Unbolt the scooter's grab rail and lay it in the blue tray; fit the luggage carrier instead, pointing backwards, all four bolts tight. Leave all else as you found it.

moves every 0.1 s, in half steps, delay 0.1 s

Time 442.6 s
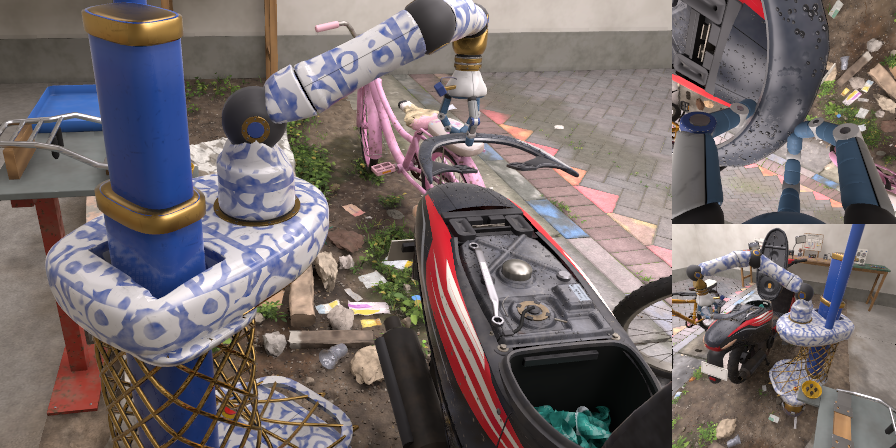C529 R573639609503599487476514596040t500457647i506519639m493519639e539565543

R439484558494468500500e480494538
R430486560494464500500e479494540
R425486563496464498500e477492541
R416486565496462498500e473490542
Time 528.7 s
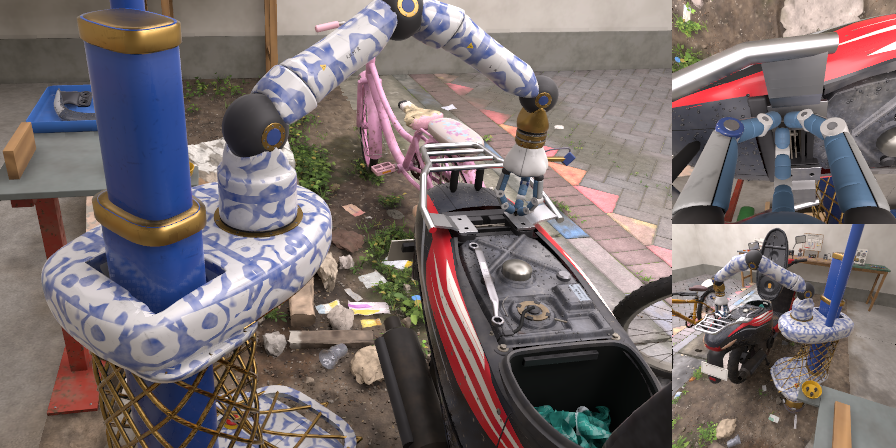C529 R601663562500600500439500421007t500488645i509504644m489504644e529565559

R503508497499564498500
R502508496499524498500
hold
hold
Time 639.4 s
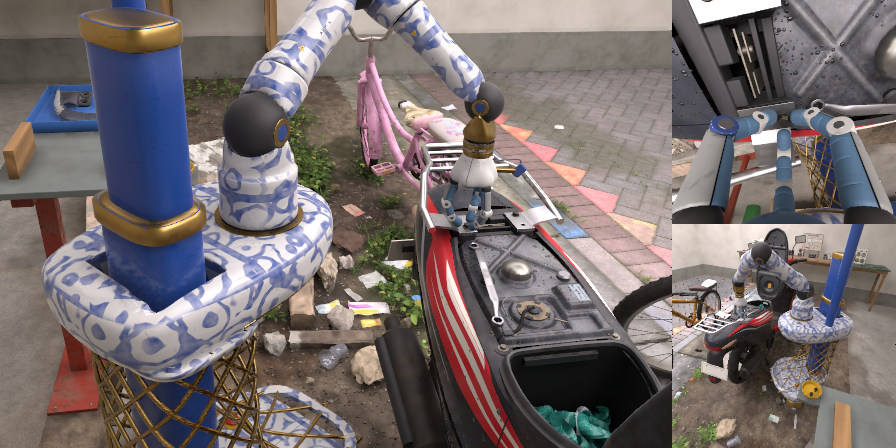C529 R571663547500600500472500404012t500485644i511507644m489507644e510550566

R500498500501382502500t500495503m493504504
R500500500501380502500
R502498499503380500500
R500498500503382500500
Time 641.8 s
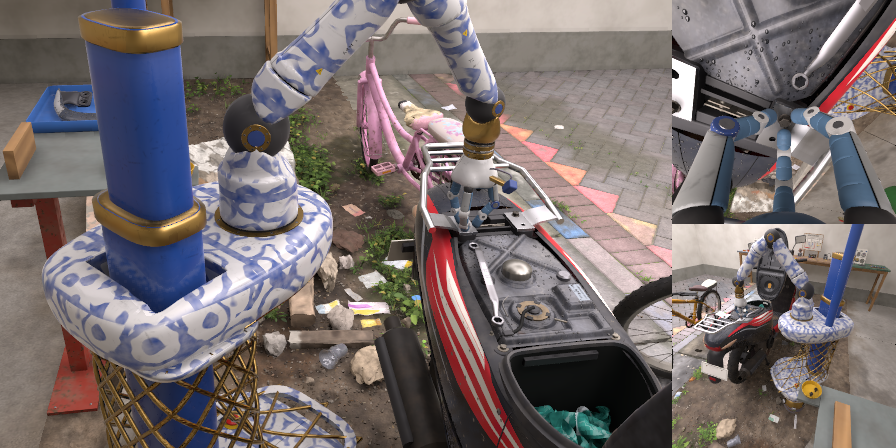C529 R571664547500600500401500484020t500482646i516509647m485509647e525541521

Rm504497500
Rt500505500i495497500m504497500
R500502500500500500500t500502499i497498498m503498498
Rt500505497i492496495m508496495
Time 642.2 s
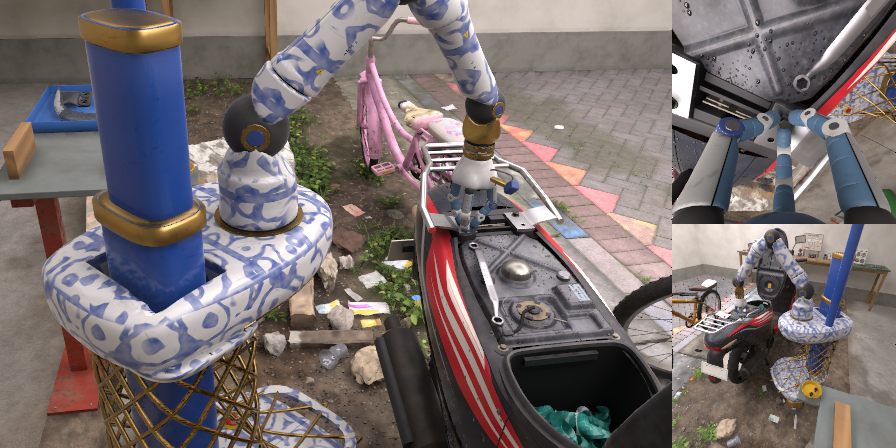C529 R571664547500600500401500485012t500487647i512507647m488507647e525541521

Rt500508495i488493492m513493492
Ri490494494m511494494
R500500500500506500500t500505498i492495496m508495496
R500500500500544500500e493496519
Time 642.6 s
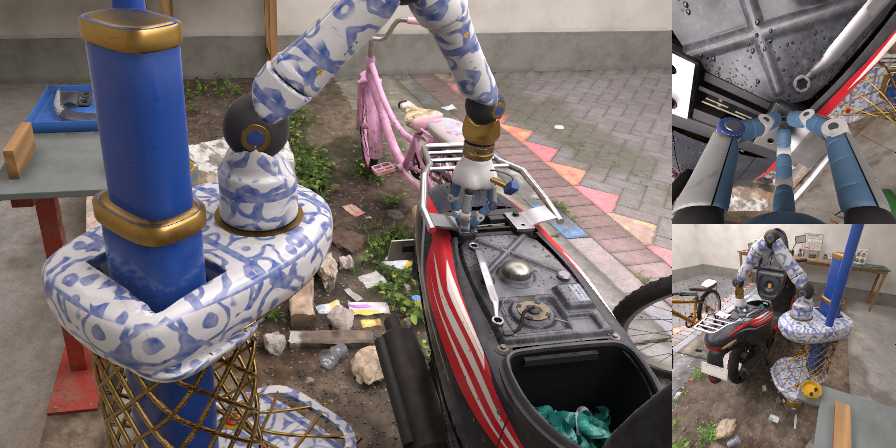C529 R571665547500600500401500485009t500488645i511506645m489507646e525541522

R500500500500590500500i492496496
R500500500499614498500t500506497i490497495m508494495
R500500500499620498500t500507496i488497494m509493494
R500500500498620501500t500508496i487496494m510492494
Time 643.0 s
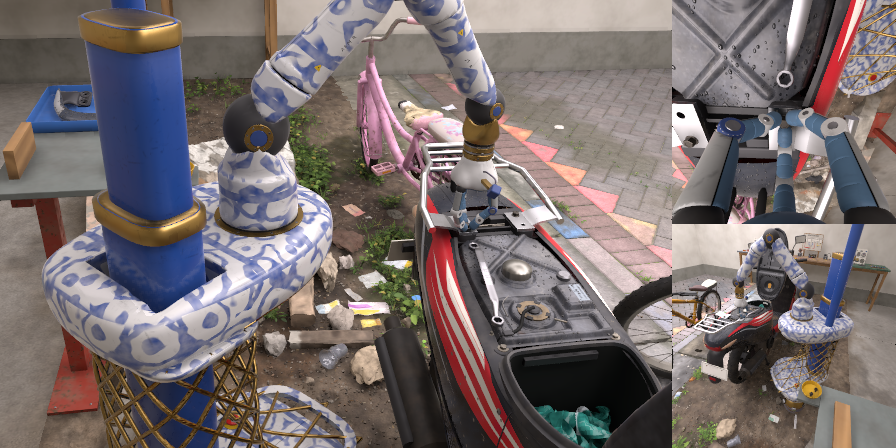C529 R571665547500600500413500550009t500488645i511505646m490507645e523540529

R500500500498618501500i487496493
R498500501500618500500m509491494
R498500501499620498500
R500500500498620501500
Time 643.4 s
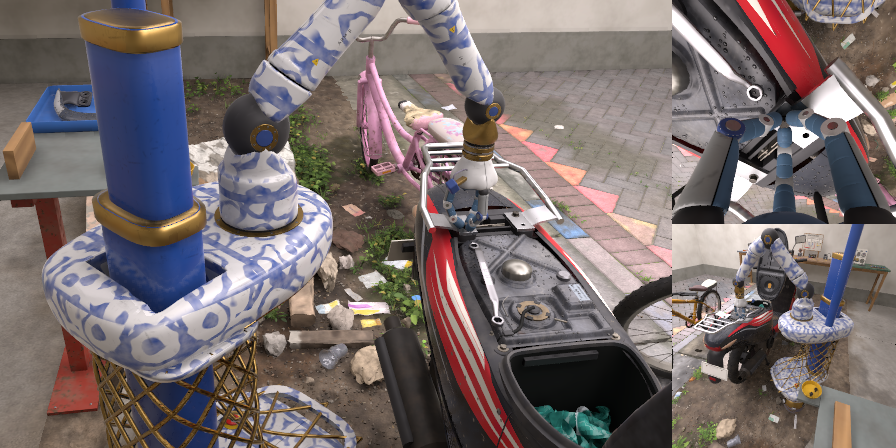C529 R571665547500600501485500599007t500488645i511505645m491506645e520540536

R500502500498618501500t500509496m507494496e490506543
R500502500498618501500
R500502500499618498500
R500502500499618498500
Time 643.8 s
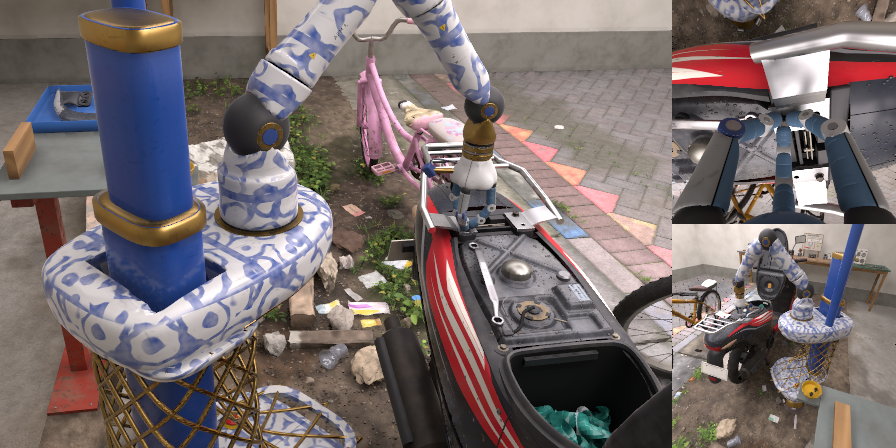C529 R571665547500600500576500565006t500489646i510506645m492505644e518541545

R500502500498618501500
R500502500498616501500
R500502500500618500500
R500502500500620500500t500509495i488494494m507494496e487518543
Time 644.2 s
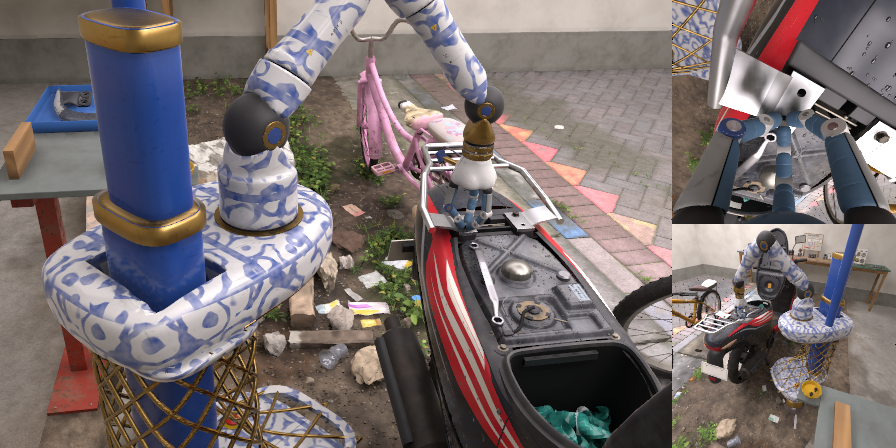C529 R571665548500600500600500493006t500489646i510506645m491505644e515544553

R500502500500618500500
R500502500499620498500
R500502500498620501500
R500502500498618501500
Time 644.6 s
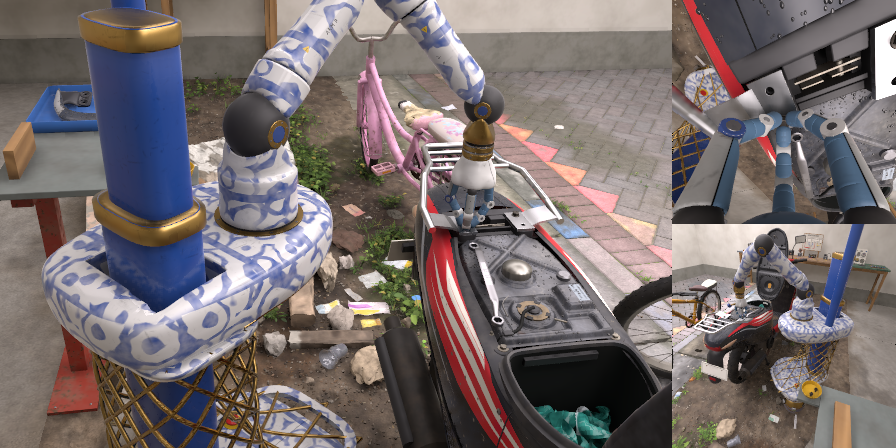C529 R571664547500600500556500417007t500489646i511505646m491504645e512548561

R500502500500618500500
R498502501499620498500
R498502501499618498500e486532542
R498502501500620500500
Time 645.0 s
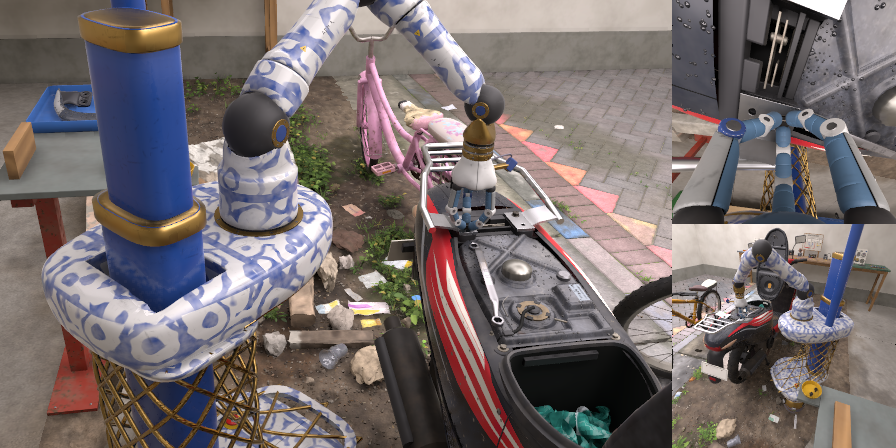C529 R571665548500600500470500404007t500489646i511505646m490505645e510554570

R500502500500612500500
R500502500500572500500
R498502501500528500500
hold
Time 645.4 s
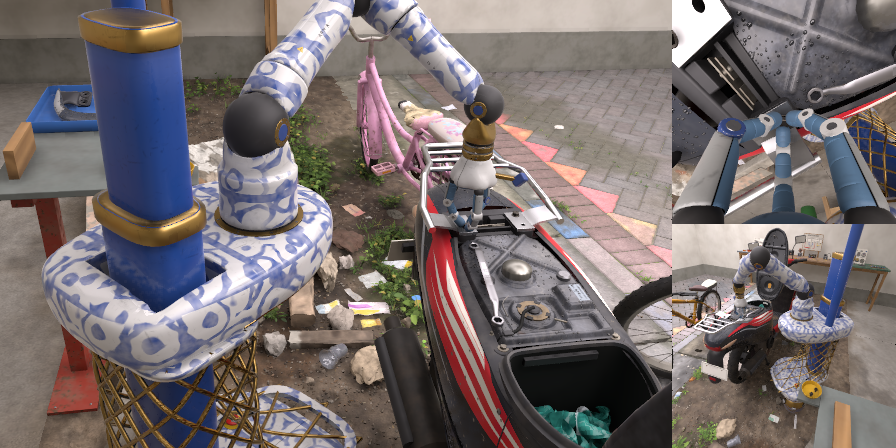C529 R571665548500600500418501443007t500489646i511505646m490504645e508557574

Ri487494493m508496496
Rt500508496i490495494m507497497
Rt500503499i496498498m503499499
Rt500499500i501500500m499500500
Rt500499500i501501500m499500500
Rt500498500i501501500m498500500
Rt500498500i502501500m498501500
Rt500496500i503502500m497501500
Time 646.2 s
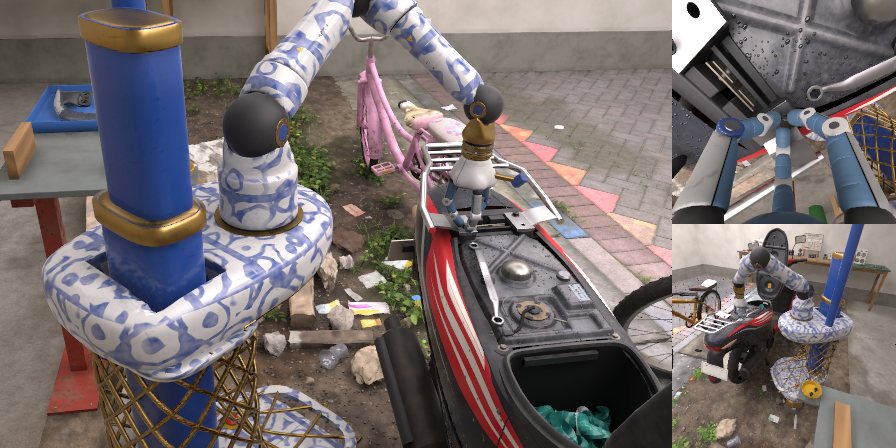C529 R571665548500600500418501443012t500487646i513506646m488505645e508557574

Rm498501500
Rt500496500
Ri502502501
R502500499500496500500i502502501
R502496499500456500500
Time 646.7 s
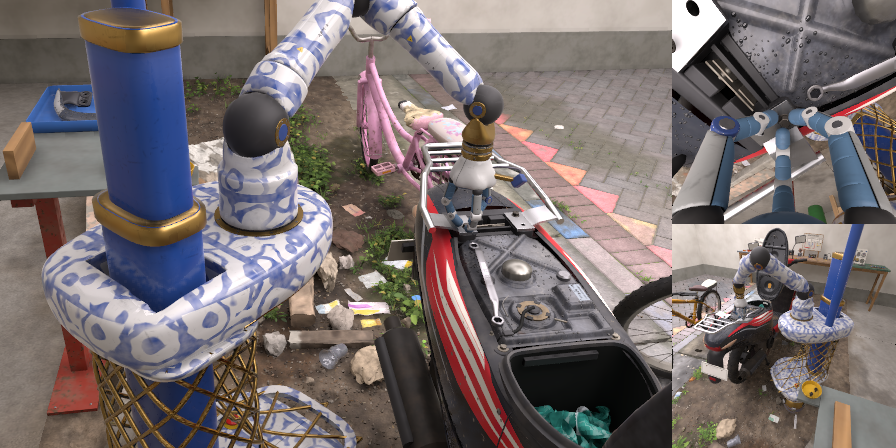C529 R571665548500600500418500442017t500483645i514507645m486506645e508557574

R500492500500408500500i502502501
R499490498500386500500t500501500m500501500e504472470
R500490497500382500500t500500501m499502501
R500492500500380500500m498502501
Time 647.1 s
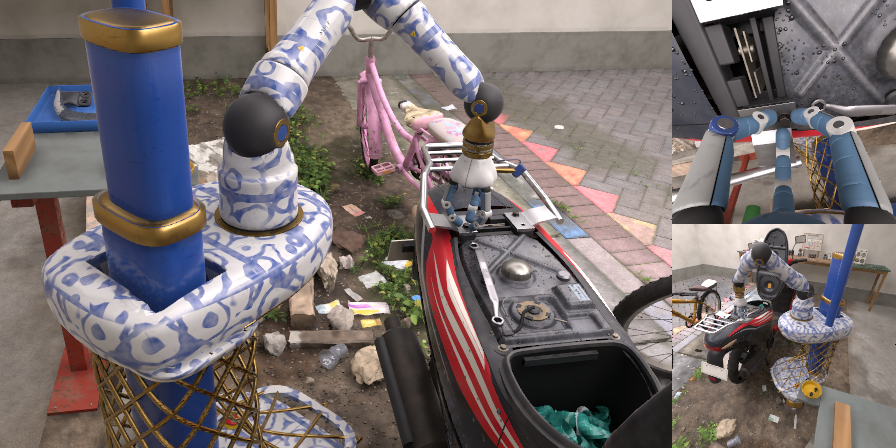C529 R571663548500600500471500404018t500483646i516509646m486507645e509551567

R500496500501380502500t500499501m498502501
R500500500501382502500
R502500499500380500500
R502498499500380500500
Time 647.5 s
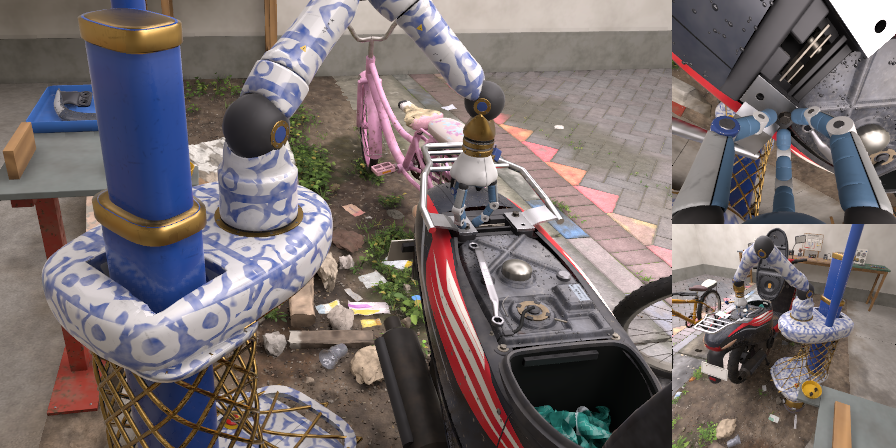C529 R571663548500600500557500418021t500482647i516509646m484509646e512546559

R500498500501380502500
R500500500501384502500e512486468
R500500500500384500500
R500500500502382499500
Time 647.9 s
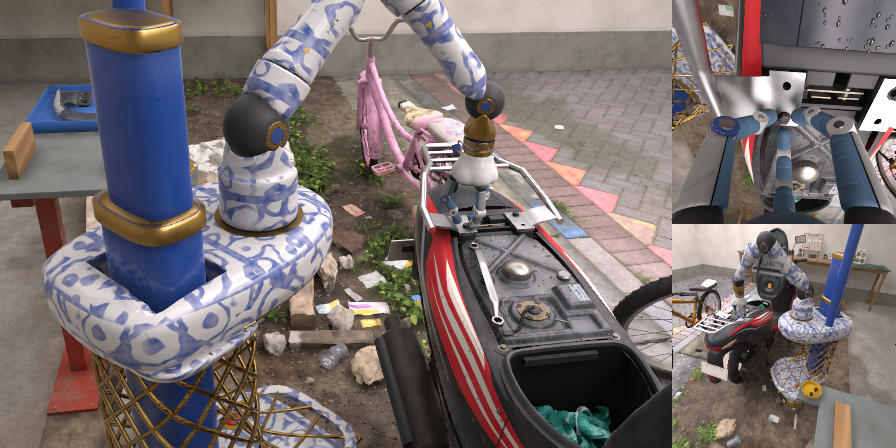C529 R571663547500600500600500494021t500482647i516509646m484509646e514542551

R500500500501382502500
R500498500501382502500
R500498500501382502500
R502498499500382500500
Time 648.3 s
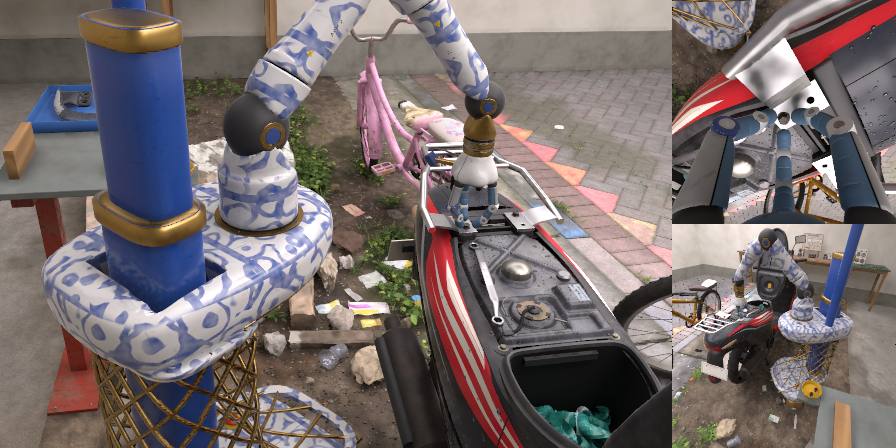C529 R571662548500600500567500574021t500482647i516509646m484509646e517540542

R500500500500380500500
R500500500501382502500e511496470
R500500500501382502500
R500500500502382499500
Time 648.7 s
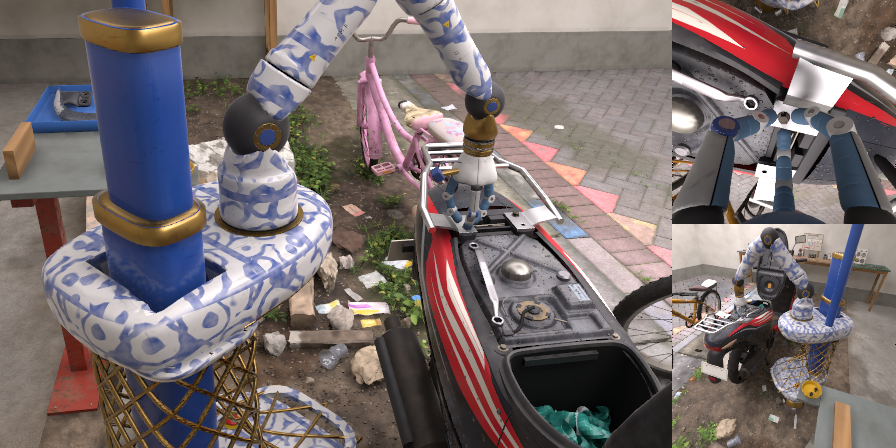C529 R571662548500600500473500596021t500482647i516509646m484509646e520539535

R500500500502382499500
R500500500501382502500
R500502500501382502500
R500504500502380499500
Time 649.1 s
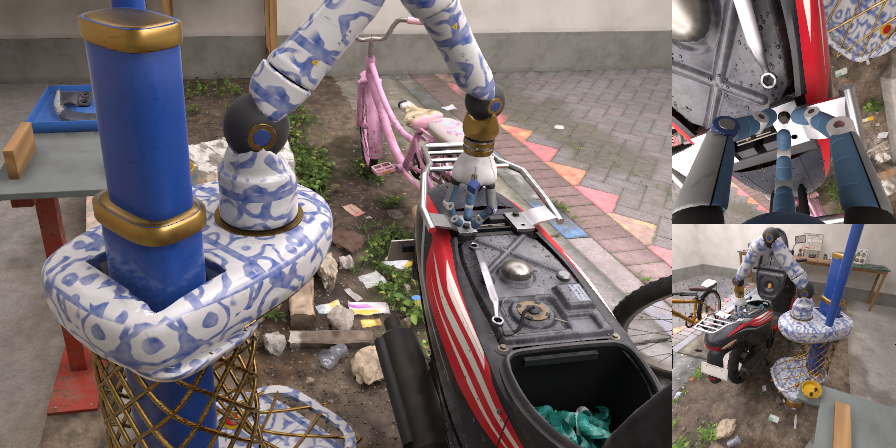C529 R571663548500600500413500549021t500482647i516509646m484509646e523539527

R499508498502386499500
R500508500500428500500e508508485
R500508500500474500500t500502500i498499500m502499500e504504499
Rt500505500i496498500m504498500e503502503
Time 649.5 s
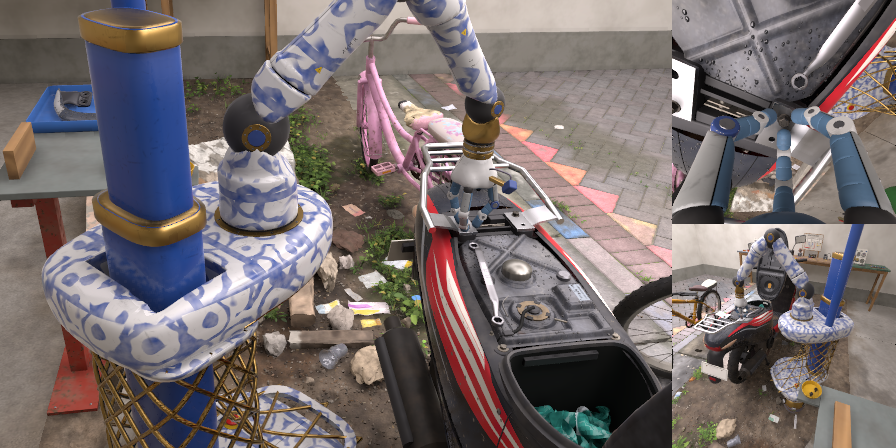C529 R571664547500600500401500485021t500482647i516509646m484509646e525541523

Rt500501500
Ri496498500m504498500
Rt500503499i499500500m501500500
Rt500507497i495498497m505497497
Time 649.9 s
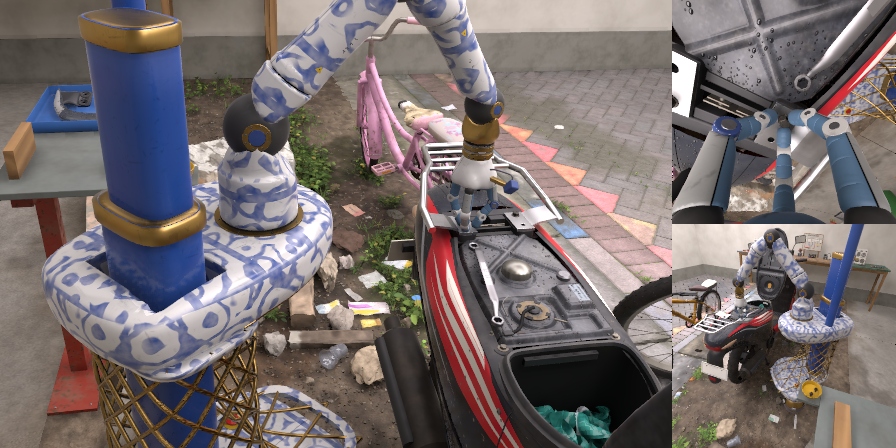C529 R571664548501600500401500484015t500482647i513507647m488507647e525540523

R500502500500506500500t500508497i494497496m506496496
R499502498500546500500
R499502498500592503500
R500500500498614501500t500504498i493498497m507496496
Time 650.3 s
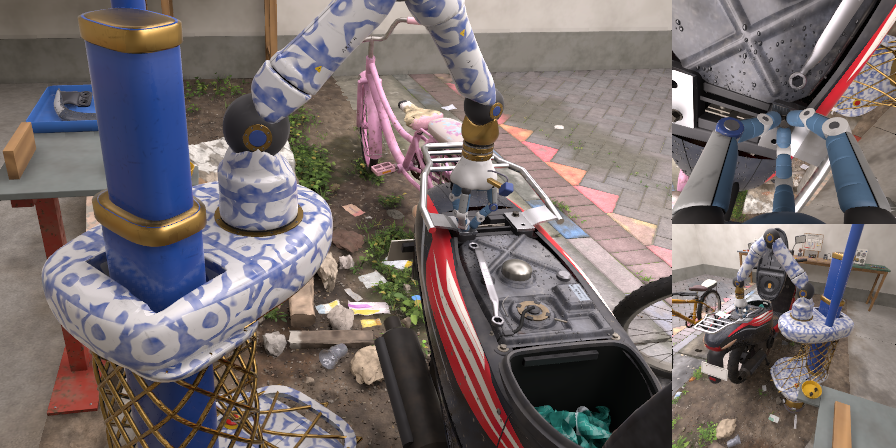C529 R571665547500600500404500529010t500487645i512505645m489507646e524540526

R500500500498620501500t500505498i492498496m508495496
R500500500500622500500t500506498i490497496
R500500500500620500500t500506497i489497495m509494495
R498500501497618500500t500507497i488496494m510494494
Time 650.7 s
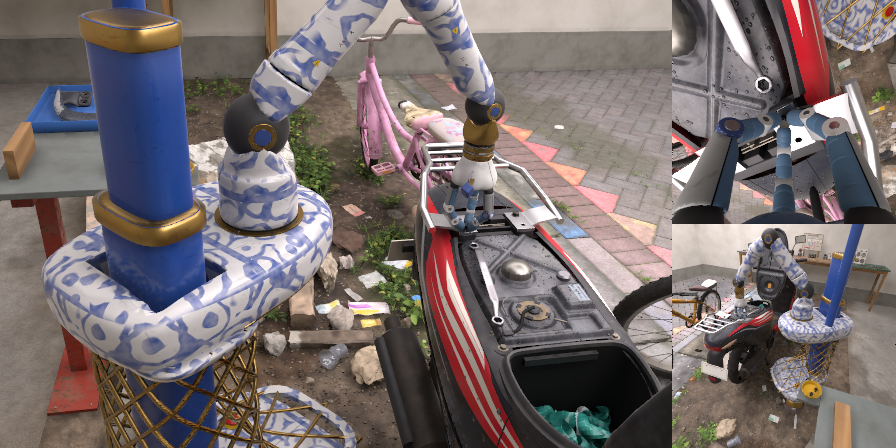C529 R571665547500600501454499589009t500488645i512505645m489506646e522540533

R498500501498618501500t500508496i487495493m512493493e485504544
R500500500500618500500
R500500500500618500500
R500500500498618501500
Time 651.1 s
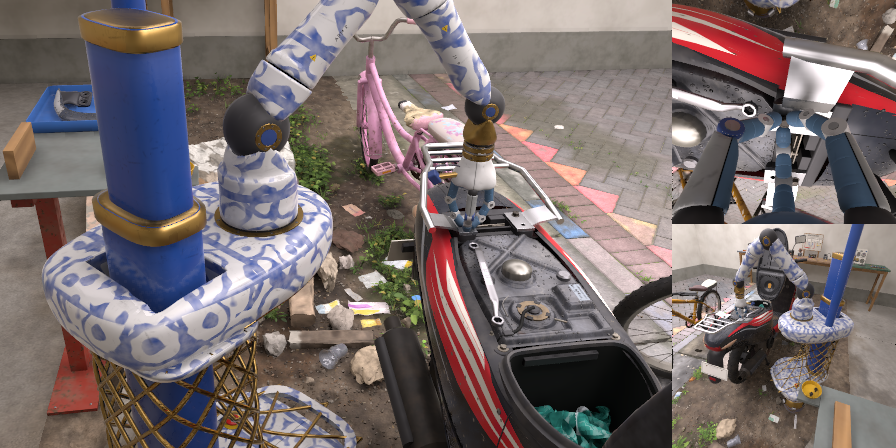C529 R571665547500600501550499586008t500488645i511506645m489505645e519541541

R500500500498618501500
R500500500497618500500
R500500500499618498500
R500500500499618498500
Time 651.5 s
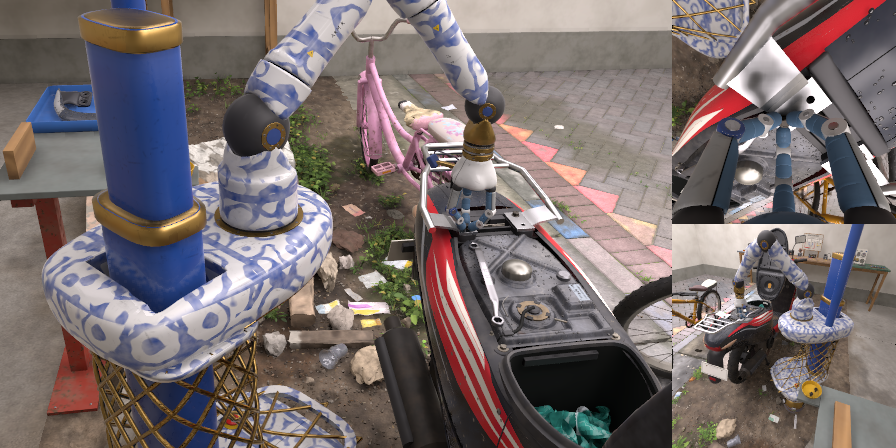C529 R571665547500600500596500526008t500488645i511506645m489505645e516543549

R500500500500620500500e487516543
R500500500500620500500i489495494m512495494
R500500500500618500500
R500500500499620498500
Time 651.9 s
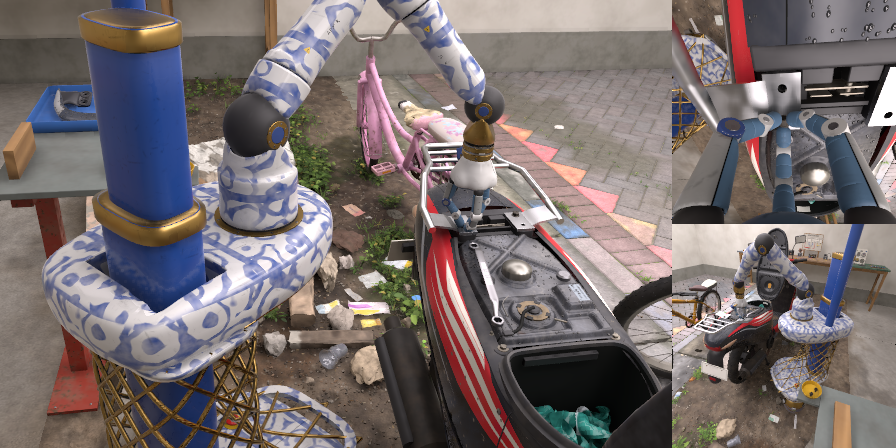C529 R571665547500600500574500433008t500488645i511506645m490506645e514546558

R500500500499618498500
R500500500500620500500
R500500500500620500500e489530542
R500500500498620501500
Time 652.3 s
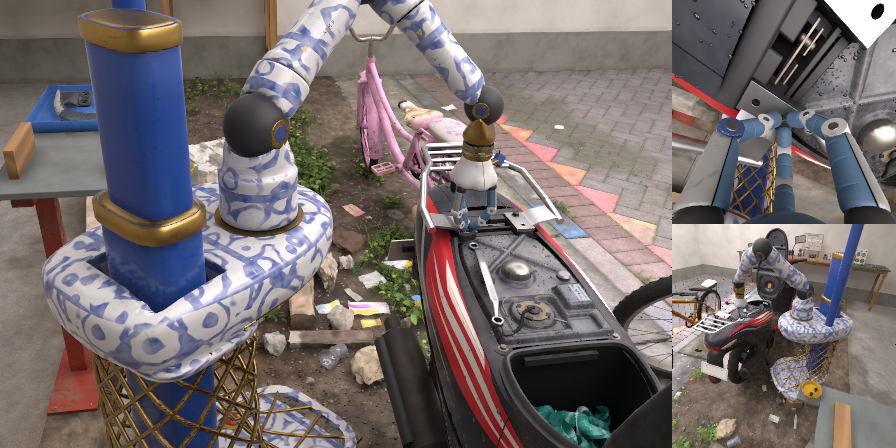C529 R571665548500600501504501400008t500488645i511506645m490506645e511551566

R500500500497618500500
R500500500499620498500
R500502500499614498500
R500500500500576500500
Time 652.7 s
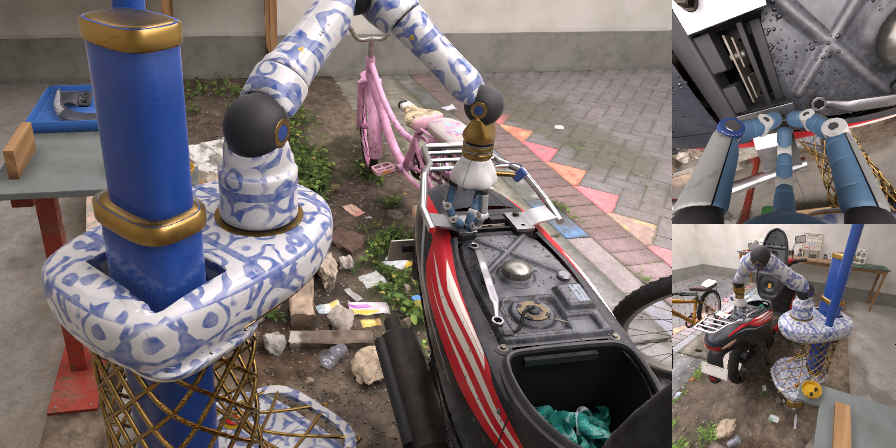C529 R571665548500600500425500433008t500488645i511506645m490507645e509557573

hold
R499500498500504500500
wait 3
Rt500504498i493497497m506496497
Rt500501500i499500500m501500500
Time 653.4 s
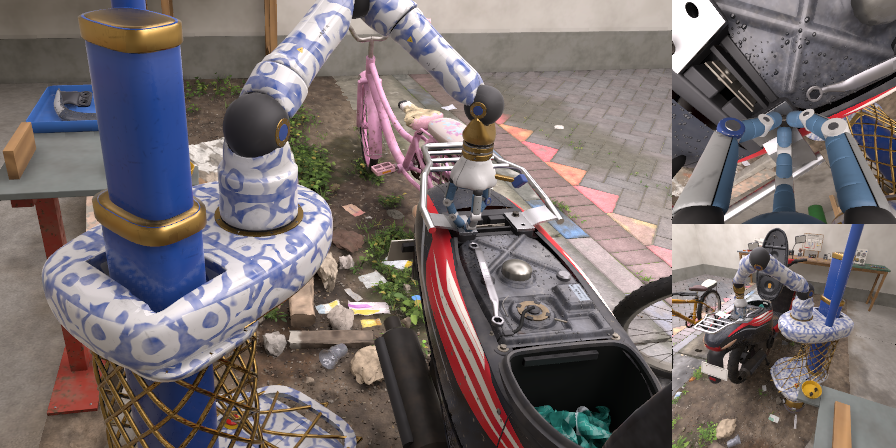C529 R571665548500600500418500443010t500487646i512506646m489506646e508558574

Rt500499500i501500500m499501500
Rt500498500i502501500m499501500
R500502500t500498500m498502500
Rt500498500i502502500
Rt500498500m498502500
Rt500497500i502502500m498502500
R500498500500478500500i502501500
R500494500500432500500i502501500e501484486
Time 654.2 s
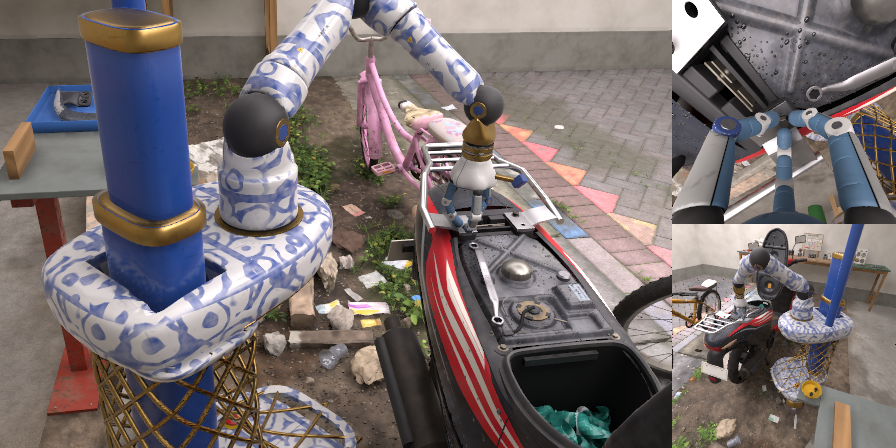C529 R571665548500600500422500438016t500484645i514508645m487508645e508557574

R500490500500394500500i501500501m498501501
R500488500500384500500t500499501i501500501
R502490499501382502500i501501501m498500501
R500496500501380502500t500499501
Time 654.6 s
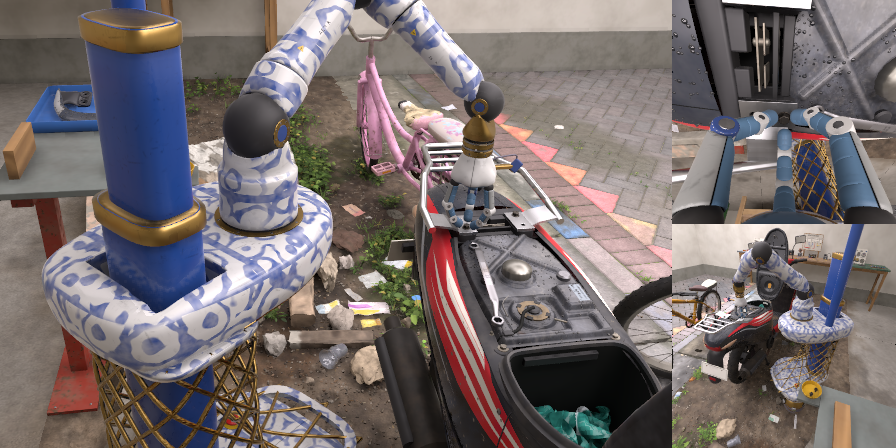C529 R571663547500600500504500400019t500483646i515509646m485509646e510551567

R500498500500382500500e509476468
R500498500500380500500t500499500
R500500500501382502500
R502500499501380502500t500499500
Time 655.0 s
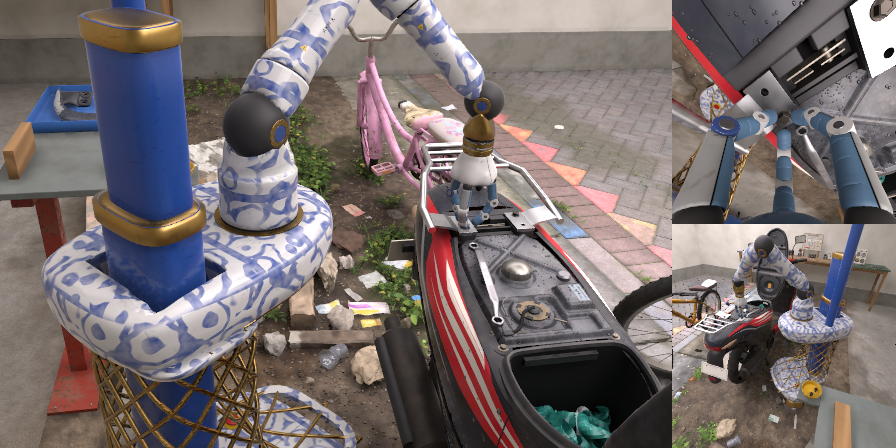C529 R571663547500600500581500442020t500482646i516509646m485509646e512546559

R500498500503382500500
R500498500503382500500
R500500500500380500500e511488467
R500500500500382500500
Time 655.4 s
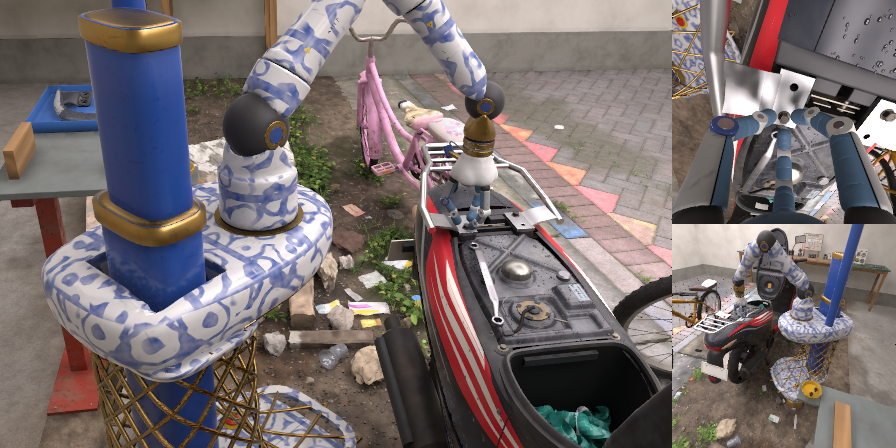C529 R571663547500600500599500516021t500481646i516509646m485509646e515542550

R500500500501382502500
R502498499501382502500
R500500500500382500500
R498500501502380499500
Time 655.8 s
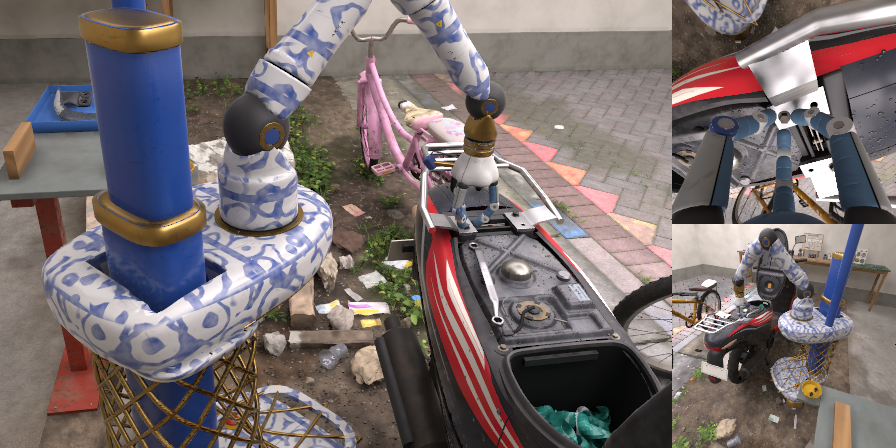C529 R571663548500600500540500592021t500481646i516509646m485509646e517540542

R500498500501380502500e509496468
R502498499501380502500
R500500500500380500500
R500500500502382499500
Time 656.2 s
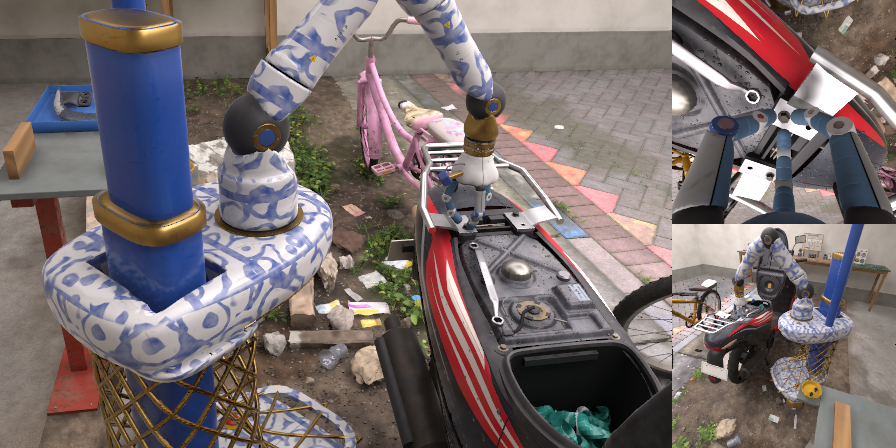C529 R571662547500600500452500588021t500481646i516509646m485509646e520539535

R500500500502382499500
R500502500500380500500
R500504500500382500500
R500506500501382502500
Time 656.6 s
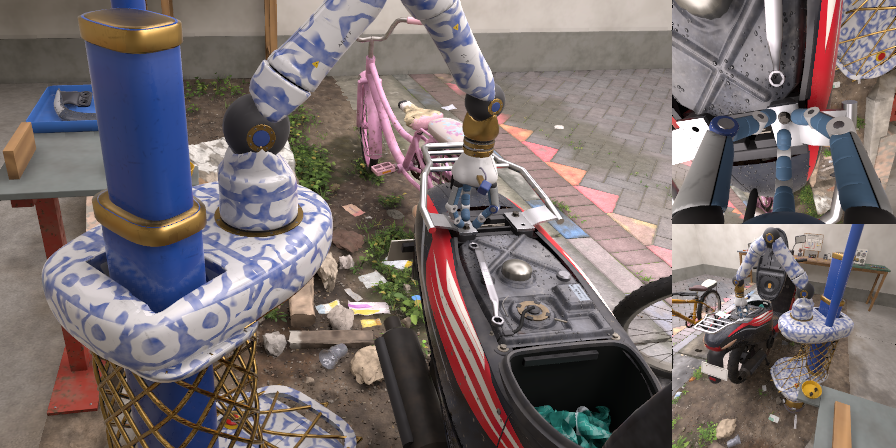C529 R571663547500600500402500517021t500481646i516509646m485509646e522539527

R500506500501406502500
R500508500502450499500
R500506500t500504500i496498500m504498500
R500502500500500500500
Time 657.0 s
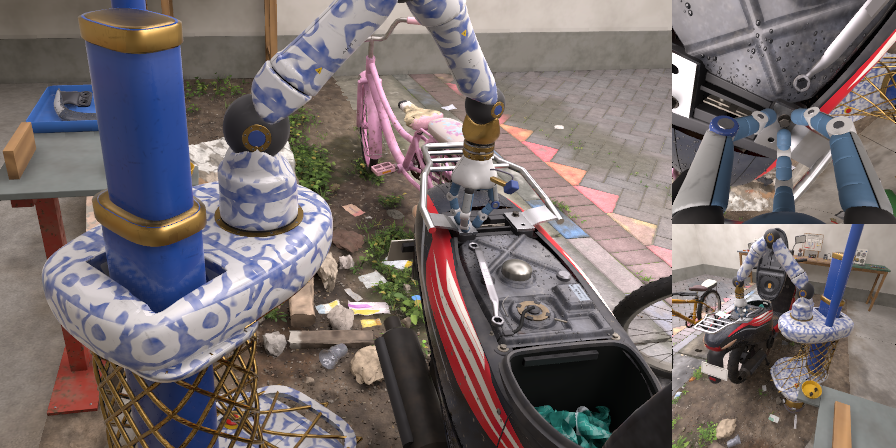C529 R571664547500600500401500484018t500483646i514508646m486508647e525541523

Rt500504500i496498500m504498500
Rt500504500i496498500m504498500
Rt500501500i498499499m502499499
Rt500503498i494496496m507496496
R500502500t500507496i489494493m511494493
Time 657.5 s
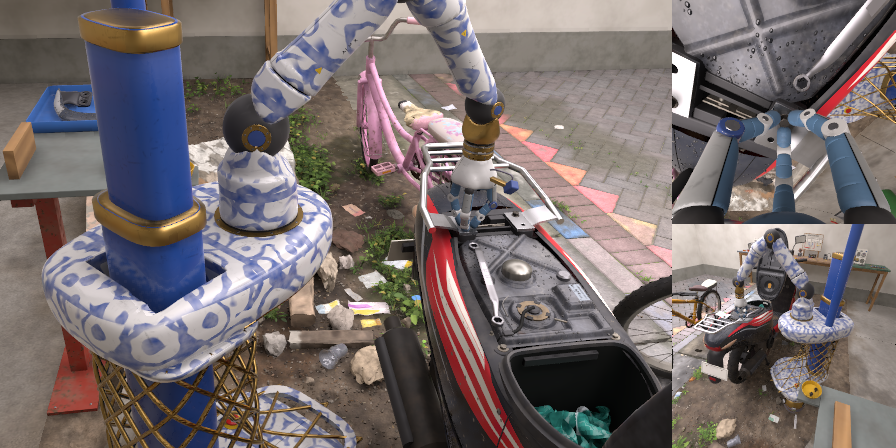C529 R571664547500600500401500485012t500486646i512507647m488507647e525541523

Rt500509495i488493492m513493492
R500500500500522500500t500508496
R500498500500568500500
R500498500500604500500i489494494m511493494
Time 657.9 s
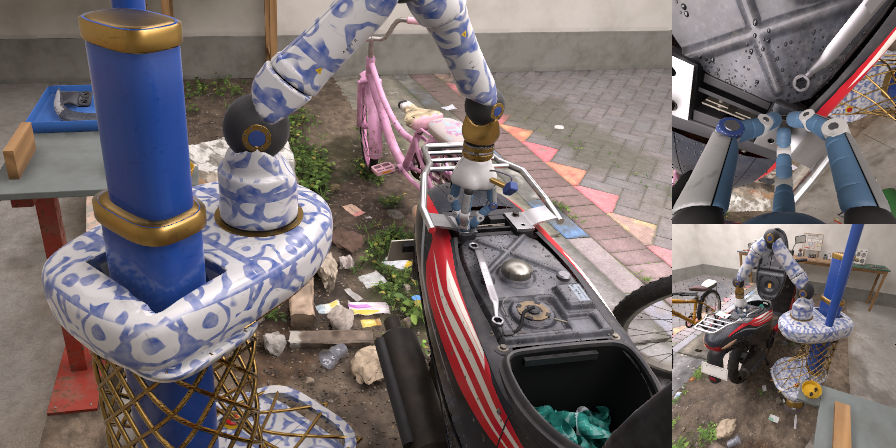C529 R571665547500600500400500498008t500488645i511505645m490507645e524540525

R500498500498616501500t500506497i488496494
R500498500498616501500i487498494m508491494
R500500500497618500500
R500500500499618498500
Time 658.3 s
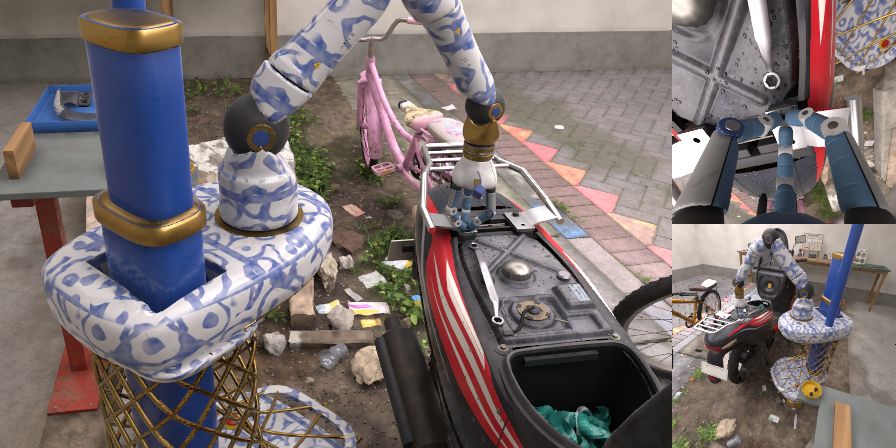C529 R571665547500600500433500574008t500488645i511504645m491507645e522540532

R500500500500618500500
R500500500500616500500
R500500500498618501500i487498494m508491494
R500500500498616501500
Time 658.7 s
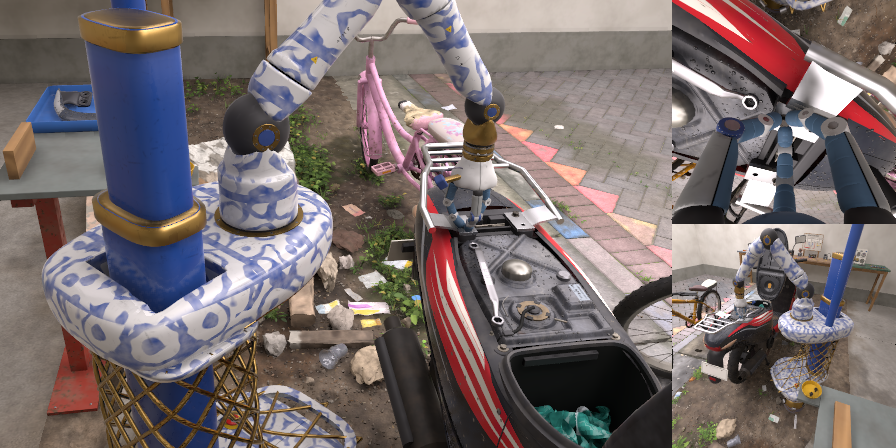C529 R571665547500600500516500599008t500488645i511504645m491507645e520541539

R500500500500614500500
R500500500499616498500
R500500500498616501500i487499494m508491494
R500500500498616501500
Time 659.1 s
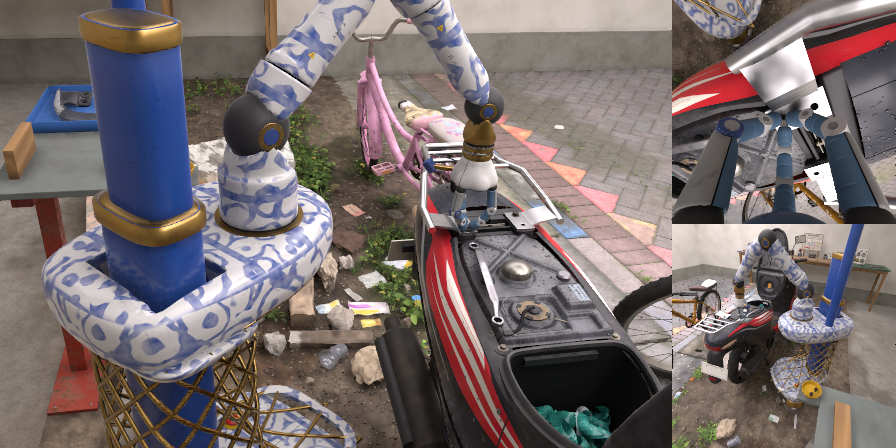C529 R571665547500600500586500551008t500488645i511505645m491506645e517542547

R500500500499616498500e485512544
R498500501499616498500t500507496i487499494m507490494
R500500500500618500500
R499500498500618500500i487502495m506485494
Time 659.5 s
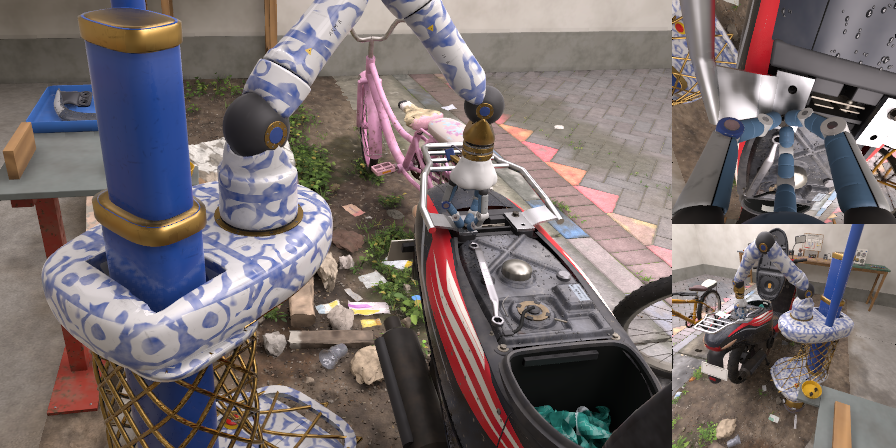C529 R571665548500600500594500467008t500488645i510503644m492510645e515545555

R497500497499618498500i487503495m505483493
R497502500498616501500i490500496m504483494
R498502501498618501500
R497504500500594500500t501505498i493502498m502489497e489524536
